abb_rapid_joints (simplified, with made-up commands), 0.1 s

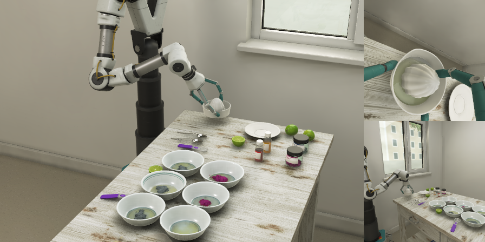R joints 4 24 -22 126 48 -84 30, 464 -48 84, 22 59 -78, 95 6 32, 90, tips 0 -63 199, 22 14 199, -56 34 199. Torso joints 505. Camera 1860 -1783 1064, -61 66 -43, 74 67 -1
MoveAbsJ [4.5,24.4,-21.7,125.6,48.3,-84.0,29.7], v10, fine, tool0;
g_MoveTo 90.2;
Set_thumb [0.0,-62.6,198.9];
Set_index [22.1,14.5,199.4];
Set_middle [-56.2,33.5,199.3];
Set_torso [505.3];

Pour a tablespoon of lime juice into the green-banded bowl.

MoveAbsJ [4.5,24.5,-21.7,125.7,48.3,-84.1,29.7], v10, fine, tool0;
g_MoveTo 75.3;
Set_thumb [0.0,-23.1,195.2];
Set_index [-21.9,-12.4,176.7];
Set_middle [-4.0,2.6,190.2];
